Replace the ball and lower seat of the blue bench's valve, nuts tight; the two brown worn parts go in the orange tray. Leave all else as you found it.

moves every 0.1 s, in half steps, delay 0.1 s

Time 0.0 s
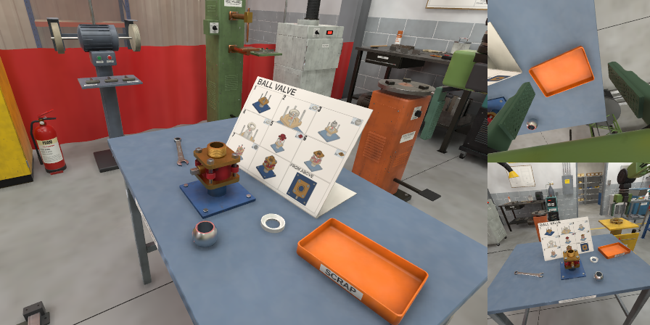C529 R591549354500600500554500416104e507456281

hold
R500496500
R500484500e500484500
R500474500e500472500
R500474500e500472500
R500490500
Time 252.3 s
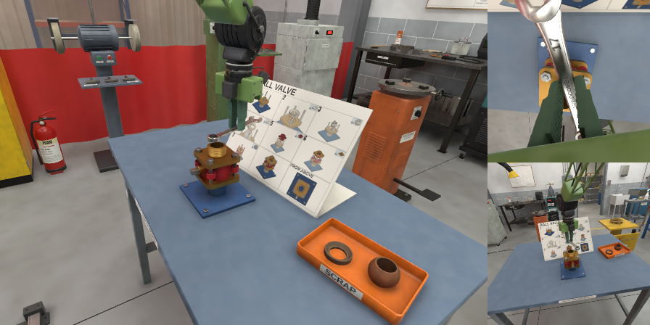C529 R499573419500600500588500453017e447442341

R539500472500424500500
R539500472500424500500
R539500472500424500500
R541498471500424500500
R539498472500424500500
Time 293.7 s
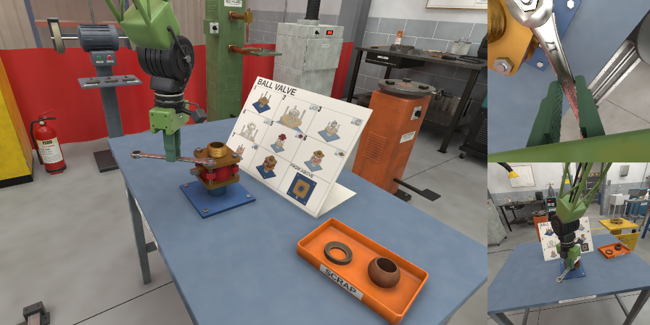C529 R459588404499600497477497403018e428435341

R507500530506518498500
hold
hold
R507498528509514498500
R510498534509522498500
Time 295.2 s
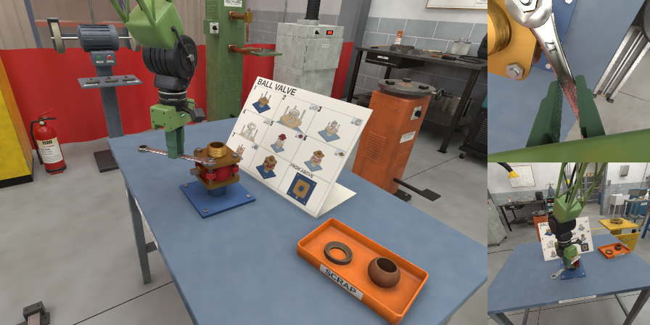C529 R460588407499600497461497408019e429436343

R506500516507498496500
R505500509507488496500
R501498502506484498500
R500498497504486499500
R499498496502490499500
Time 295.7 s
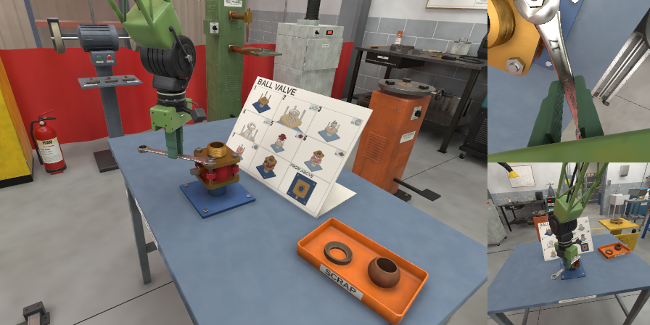C529 R459588407500600500471500404017e428435341

R500498497500494500500
hold
hold
R497498500
R490498501
R483498501
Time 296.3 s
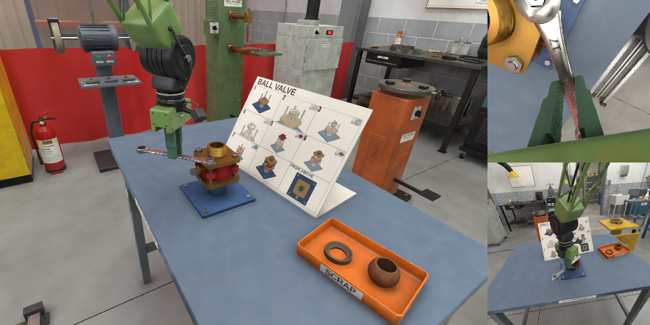C529 R459588407500600500474500403017e428435341

R480498501
R479496500
R479494500
R487482500
R496466501
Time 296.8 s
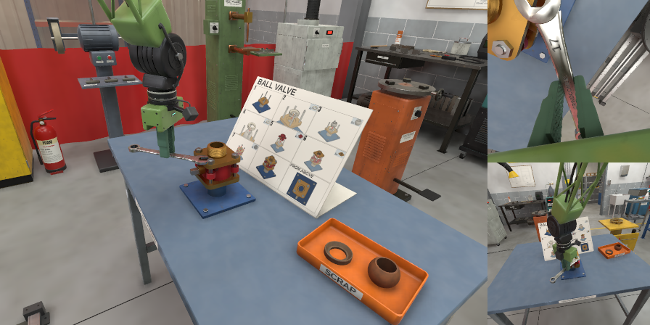C529 R454587407500600500474500403017e424433340

R501444502
R503428510500502500500
R507428528500506500500
R513440549500512500500
R520458567500516500500
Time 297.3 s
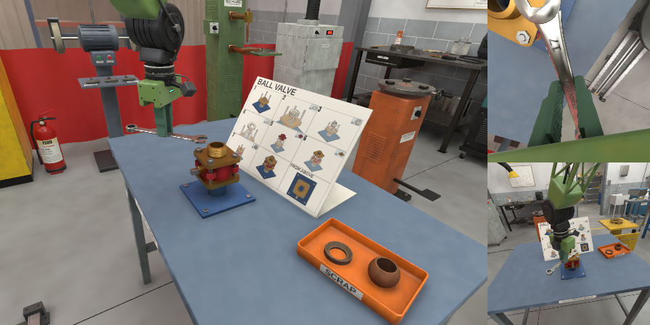C529 R454571411500600500471500404017e421429334

R521476579500518500500
R522498586500520500500
R522518586500520500500
R521538571502516499500
R514550551502512499500
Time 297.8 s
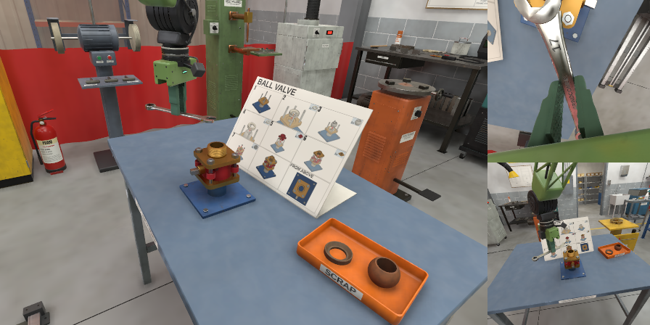C529 R460569432499600499455499411017e425439348

R507558528
R503562510500502500500
R500554500
R499542498
R500526500
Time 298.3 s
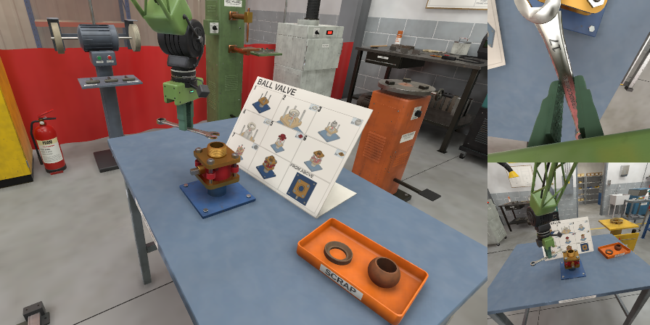C529 R461584437500600500451499413017e428446356

R500516500
R500508500
hold
hold
hold
R503500497
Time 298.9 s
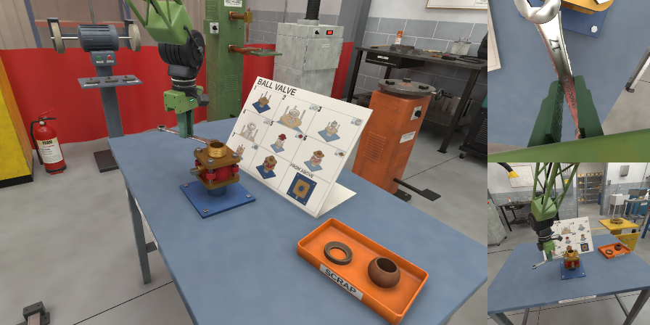C529 R461587437500600500451500413017e429447357

R507500496
R509500495
R506500498
R507500499
R511500501
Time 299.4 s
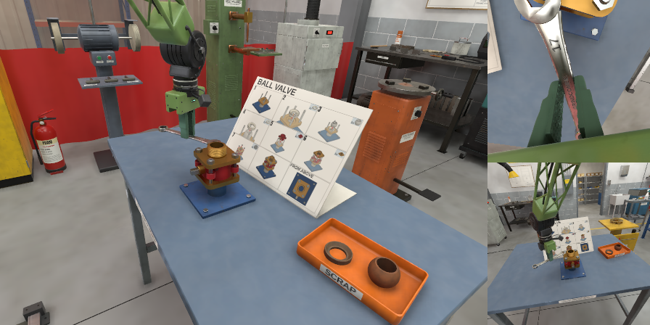C529 R462588437499600500452500413017e429447357

R513500500
R509500498
R510500497
R513500497
R512500498
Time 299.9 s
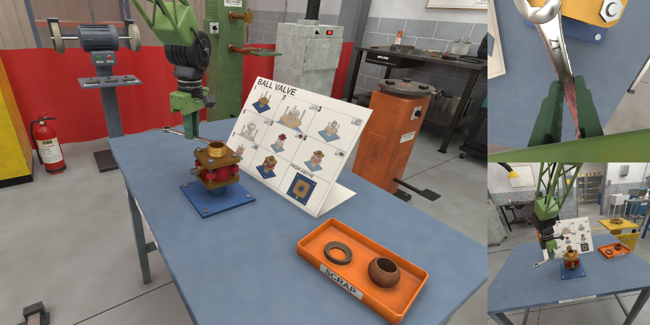C529 R466588436500600500451500413017e431448357

R509500498
R506500498
hold
hold
R505500506502508499500
R509500511502516499500
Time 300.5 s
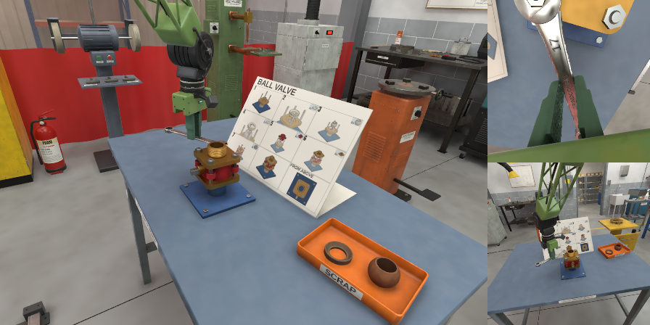C529 R467588436500600500451500413017e432448357

R514500517500526500500
R518500521500534500500
R522500523502538499500
R524498522503538500500
R526498522503538500500
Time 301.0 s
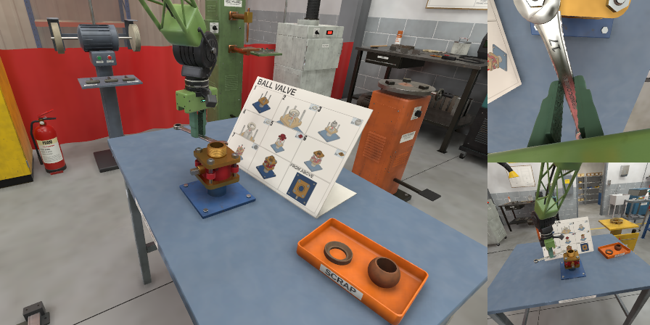C529 R470588441500600499432499427017e434451360

R528500521502538499500
R528500518502538499500
R530500517503538497500
R531500516503538497500
R534502513500540497500
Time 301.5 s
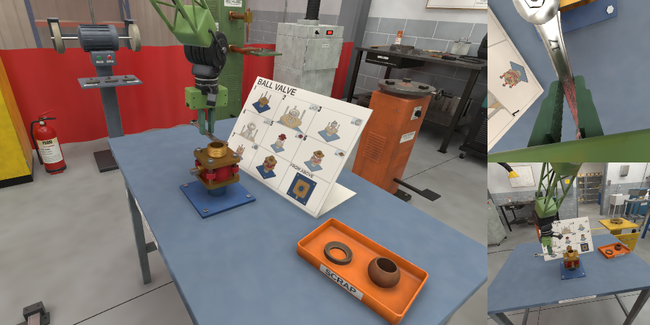C529 R476588446499600499411499455017e438456363

R536502512500540497500
R536500509502540496500
R531500506503532497500
R525500505502524496500
R518500503502516496500
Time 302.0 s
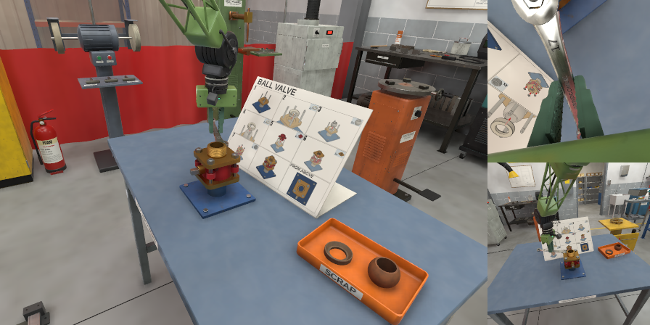C529 R482588448499600499402499483017e441458364

hold
hold
R502500499500494497500
R495498497502486499500
R495498497502488499500
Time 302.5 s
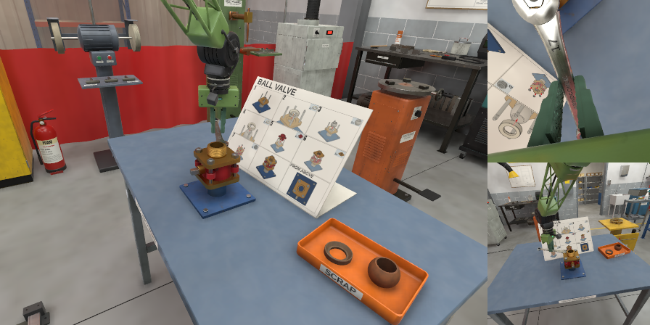C529 R483588448499600500401499483017e441458364

hold
hold
R498500501499498498500
R496498508
R493498516
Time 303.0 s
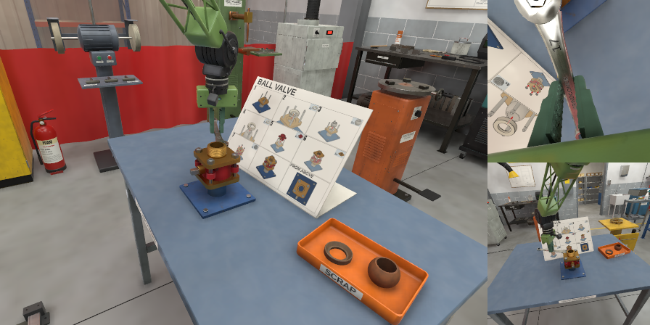C529 R482588448500600500402500479017e440458364

R491496518
R490496519
R490498516500498500500
R488500510500492500500
R483500501500484500500
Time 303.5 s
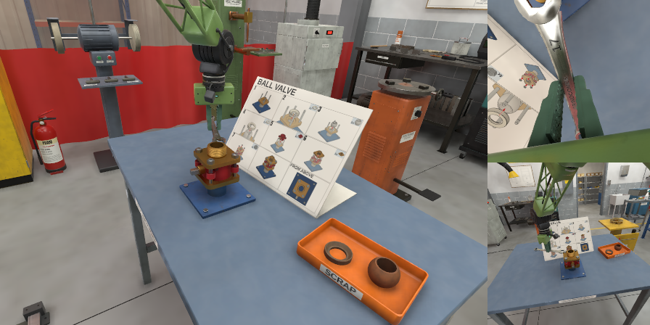C529 R479588453500600500402500478017e438459366

R475498492500476500500
R470498486500470500500
R467498483500466500500
R469498482500464500500
R472500482498466501500
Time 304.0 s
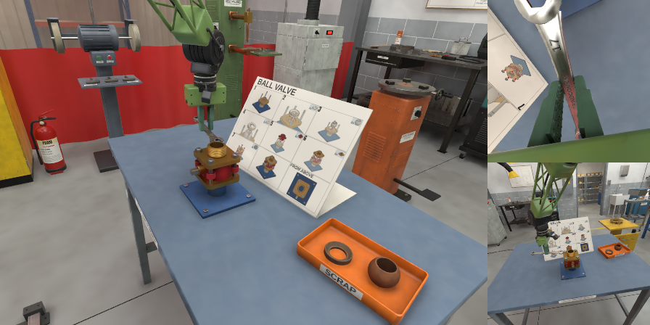C529 R472587450500600500411500454017e434455364

R472500479498466501500
R472498476500464500500
R473496473500464500500
R478498474500466500500
R480502473498466501500
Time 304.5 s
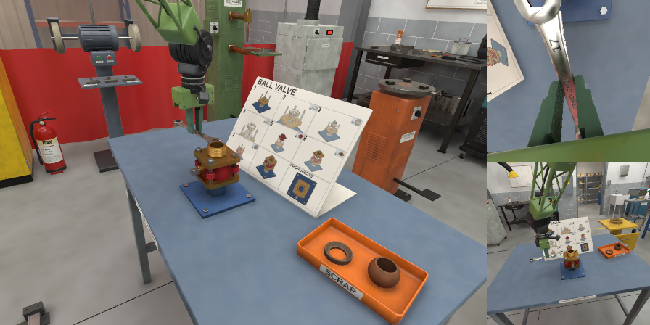C529 R465587444500600500431500427017e430451361

R480498470498466501500
R482498469500466500500
R484498469500466500500
R487500469500466500500
R491500474500472500500
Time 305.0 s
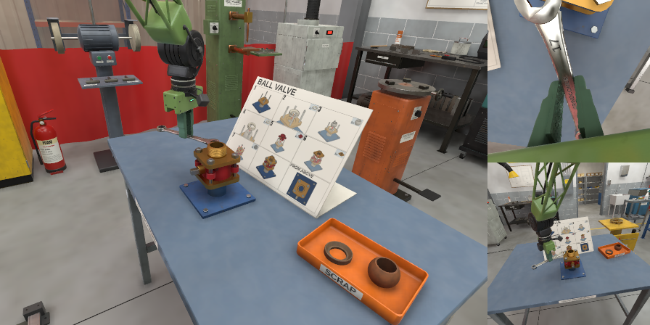C529 R460588436500600500458500409017e428446356

R493498480500480500500
hold
hold
hold
R502498499500498500500
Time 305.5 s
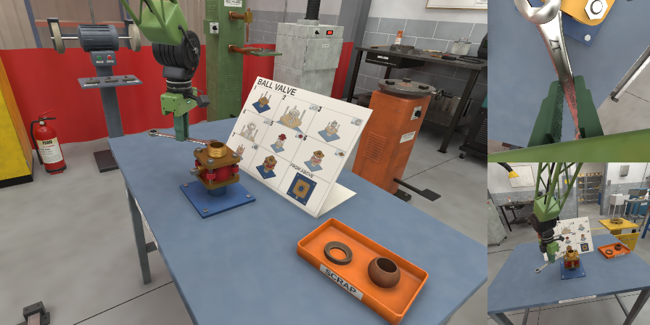C529 R459588432500600500469500405017e427445355

hold
R500500500500500500500
hold
R503500500
R510500499
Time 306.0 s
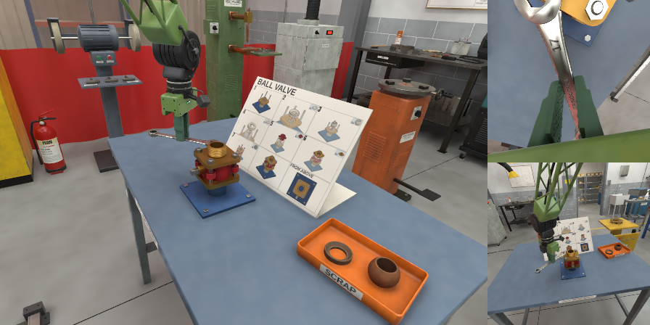C529 R459587432500600500469500405017e428445355

R513500500
R510500499
R510500499
R512500498
R513502500
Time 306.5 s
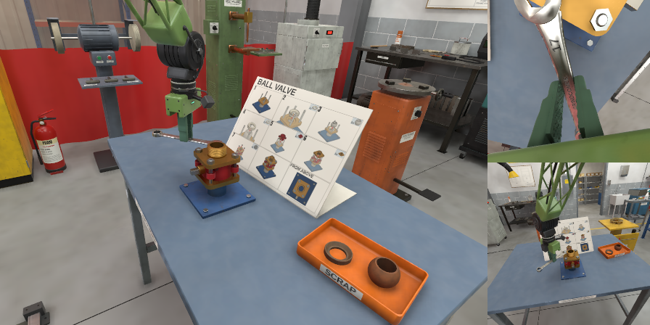C529 R463588432500600500469500405017e430445355

R510500499
R510500499
R512500498
hold
R503500500
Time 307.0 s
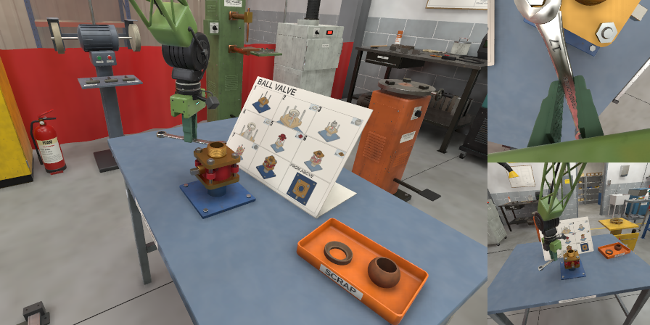C529 R465588432500600500469500405017e431446355

hold
hold
R502498506500508500500
R505498512500516500500
R509500521500526500500
R513500528502536499500
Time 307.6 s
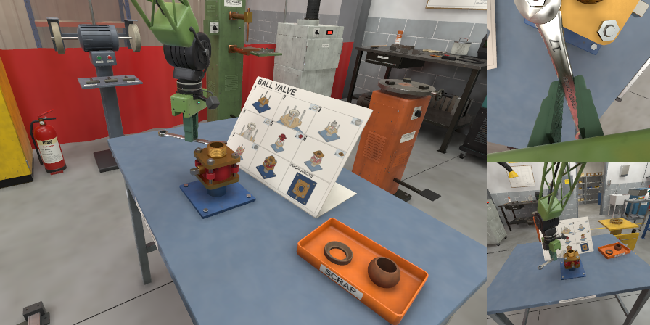C529 R465588433500600499465499406017e431447355

R518500534502542499500
R521498535504542499500
R524500535504544499500
R526500531503542497500
R528500531505542496500
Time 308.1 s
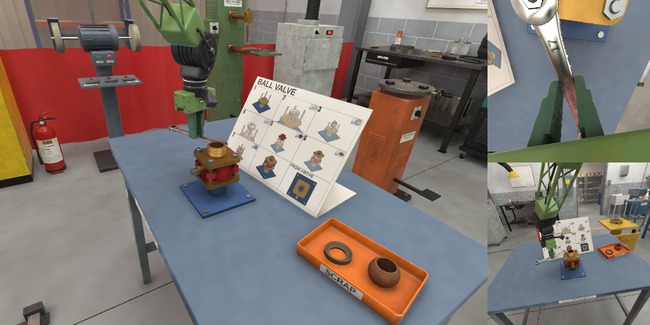C529 R469588439499600498434498425017e434451360

R531500531505544496500
R534500529505544496500
R536500527503544497500
R538500523505544496500
R539500522503544495500
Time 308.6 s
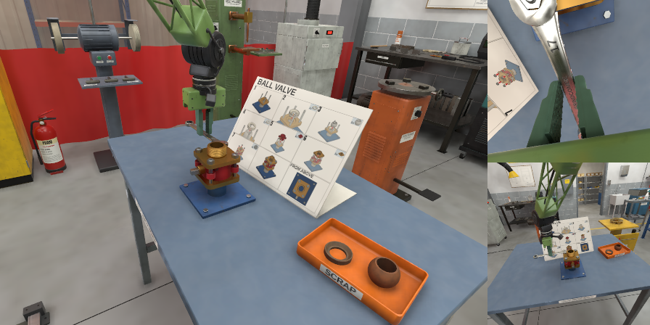C529 R474588445498600498413498451018e437455362

R541500518503544495500
R544500518502546496500
R547500516503546495500
R547500513503544495500
R542500509503536495500
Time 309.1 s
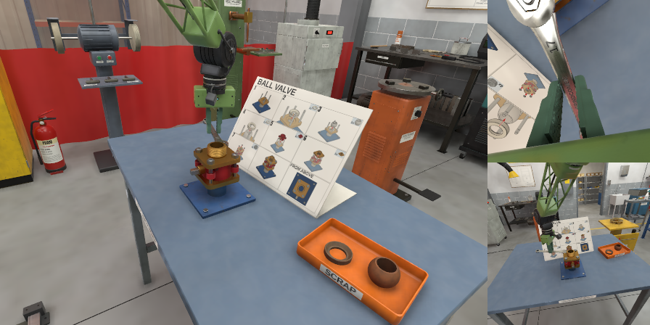C529 R480588448498600499402498480018e441458364

R538500508503530495500
R531500506502520493500
hold
hold
R528502503501516494500
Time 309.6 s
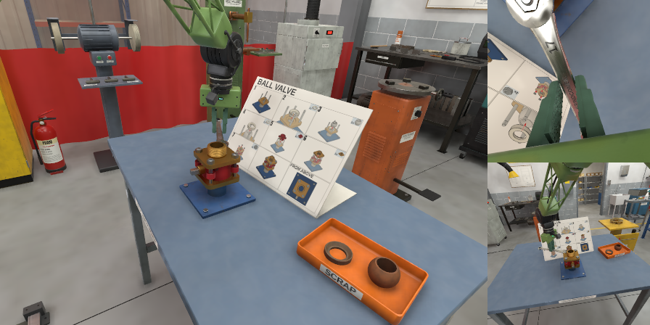C529 R484588448498600499400498497018e443459364

R534502503501522494500
R533500502502520493500
hold
hold
R530500501501516494500
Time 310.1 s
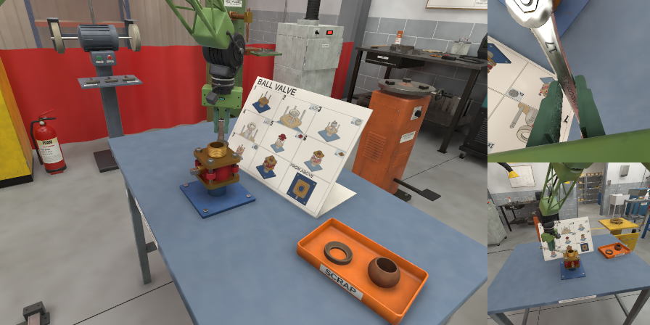C529 R485588449498600499400498504019e443460364

R534500500501522494500
R534500500501520494500
R534500500502514493500
hold
hold
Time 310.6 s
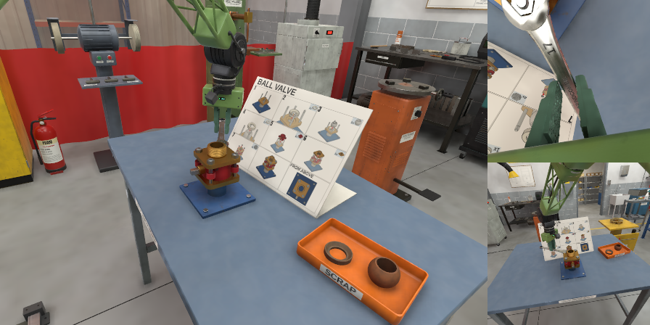C529 R486588448496600499401496510020e444460364

R524500504502498490500
R515500503502486490500
R507500502502480493500
R500500500502480496500
hold
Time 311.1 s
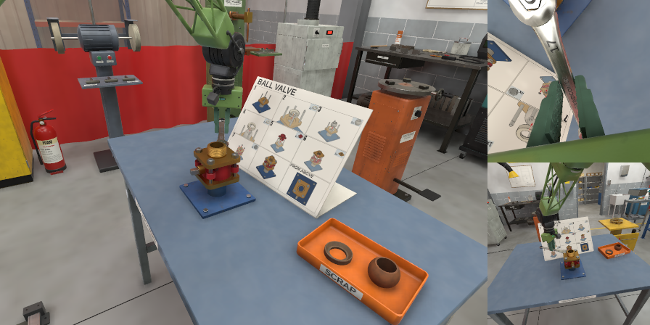C529 R486588449498600500400498497017e443459364

R505500496500498497500
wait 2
R501498502
R499498508
R496498517
R494496524
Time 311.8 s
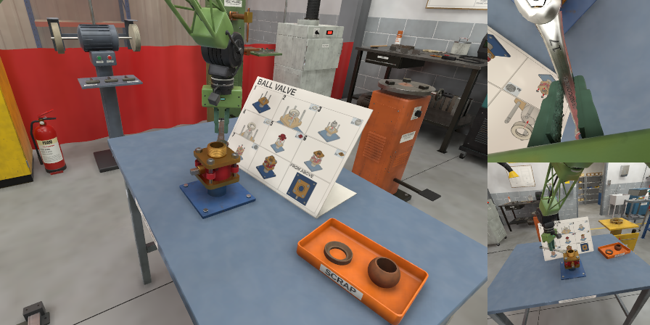C529 R485588449499600500400499495017e443460364

R492494530
R494494524
R497484513
R497470505
R485464507500498500500
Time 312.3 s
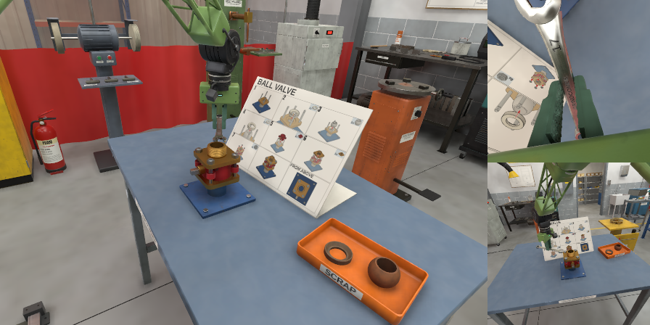C529 R484585455500600500400500494017e441460366

R470470517500494500500
R450486534499490498500
R434498542500488500500
R425514550500488500500
R425526550500488500500
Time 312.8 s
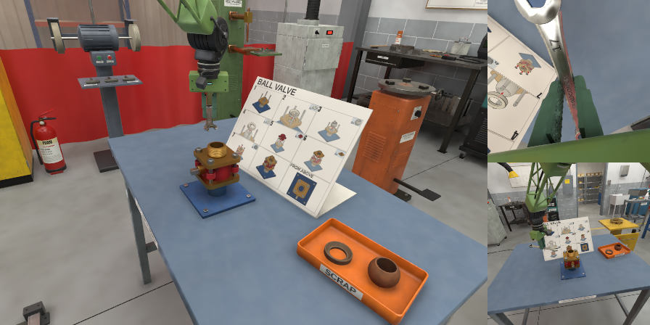C529 R471581462500600500401500487017e432460370

R428538547500488500500
R435546541500488500500
R443556537500490500500
R447568536501492502500
R455578530501492502500
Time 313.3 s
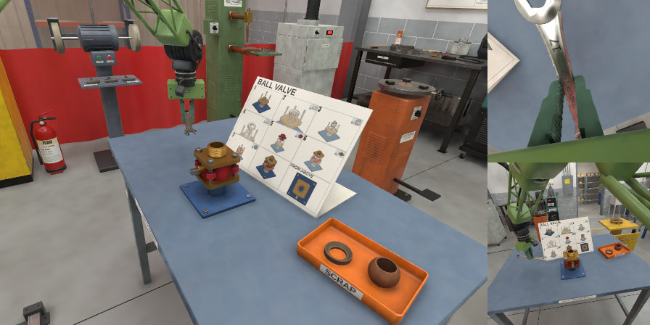C529 R454593473500600500403500477017e424470381

R465586524500494500500
R477584516500496500500
R486574509
R496556501
R498542501
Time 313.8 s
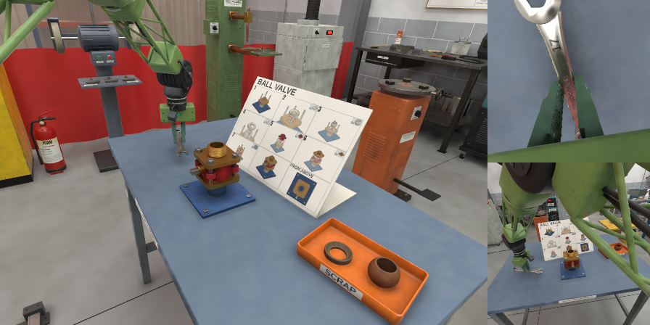C529 R447613477500600500404500473017e423480389

R500530500
R500520500
hold
hold
hold
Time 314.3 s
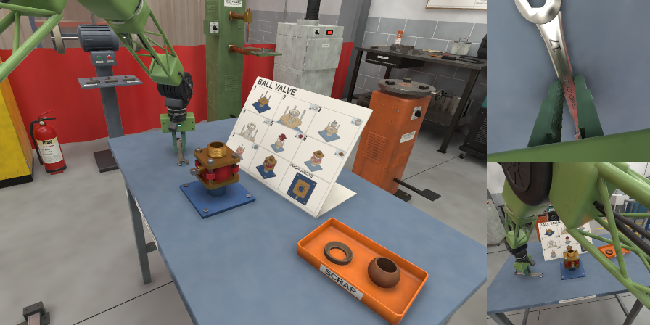C529 R446620478500600500404500473017e423484391

R500502500500500500511
hold
hold
hold
R500498500
R500484500
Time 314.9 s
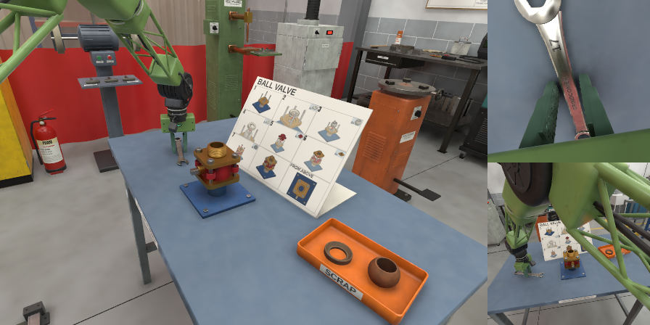C529 R446620478500600500404500473028e423484391

R500462500
R500432500
R500410500500500500540
R500398500500500500540
R500396500500500500540
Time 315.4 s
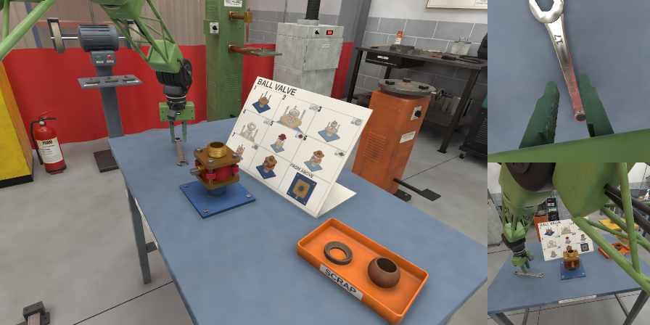C529 R446605478500600500404500473032e421474385

R500400500500500500540
R500408500500500500540
R500432500500500500539
R500460500
R500482500
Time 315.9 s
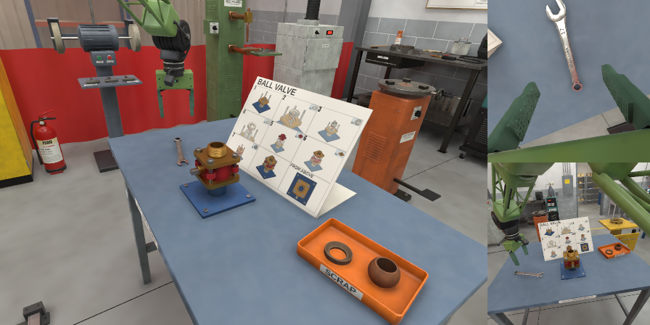C529 R446582477500600501404500473101e420465378

hold
hold
hold
hold
hold
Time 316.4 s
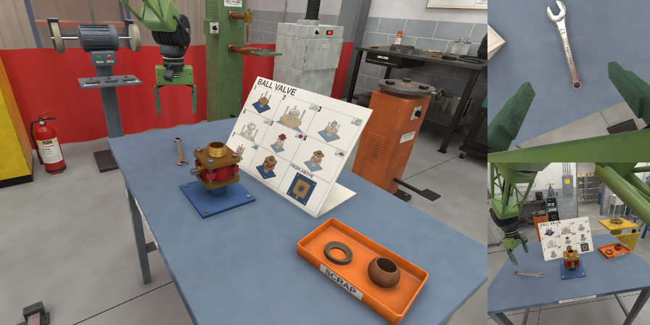C529 R446580477500600501404500473104e420464378

hold
hold
hold
hold
hold
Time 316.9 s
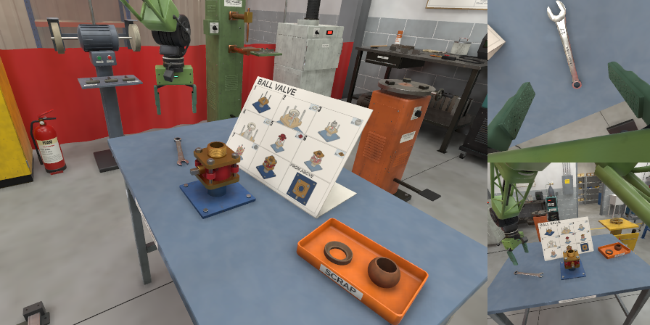C529 R446581477500600501404500473104e420464378

hold
hold
hold
hold
hold
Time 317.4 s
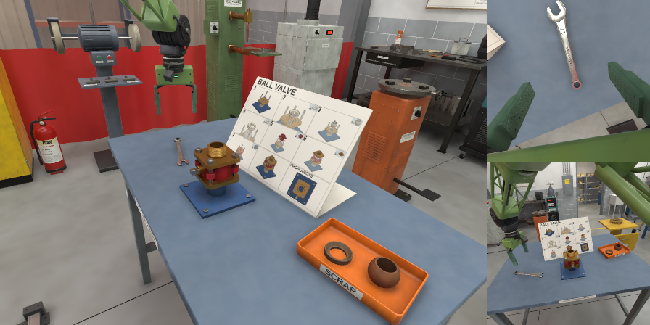C529 R446581477500600501404500473104e420464378

done
